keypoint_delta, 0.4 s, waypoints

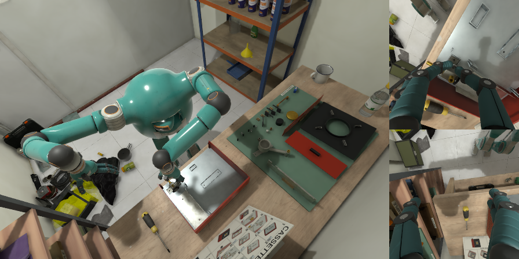R -499 756 277, -1 100 0, 81 1 58, 126, tips 0 -75 146, 12 74 147, -12 74 147. L -209 896 314, 0 100 1, 95 1 -32, 35, tips 0 10 146, 12 -10 147, -12 -74 146. Base. Camera 972, -11 83 54, 99 13 0

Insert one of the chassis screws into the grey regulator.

R500500500 L497525498496501499505501496t500499500i500502500m500501500 B500500500
